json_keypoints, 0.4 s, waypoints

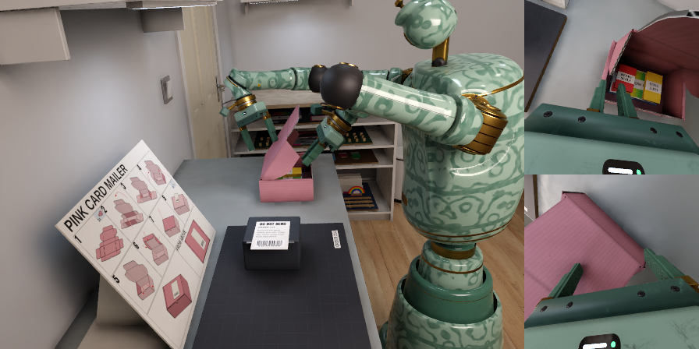R 577 -133 132, -33 27 -91, 69 -59 -42, 110. L 440 20 126, 67 -2 -75, 5 -100 7, 20. Base. Camera 463 1157 546, 9 -92 -37, -100 -7 -7
{"right": {"points": [616.6, -164.9, 241.3, 532.7, -94.6, 159.8, 622.1, -171.1, 105.1]}, "left": {"points": [359.8, 22.0, 215.7, 440.7, 0.1, 127.5, 438.7, 40.0, 124.8]}, "base": [0.0, 0.0, 0.000]}

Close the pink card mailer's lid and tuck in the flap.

{"right": {"points": [608.7, -164.4, 235.0, 525.2, -94.3, 153.0, 614.9, -171.0, 98.8]}, "left": {"points": [290.4, -6.7, 268.5, 358.0, -22.4, 169.7, 358.5, 4.8, 169.4]}, "base": [0.0, -0.1, 0.000]}
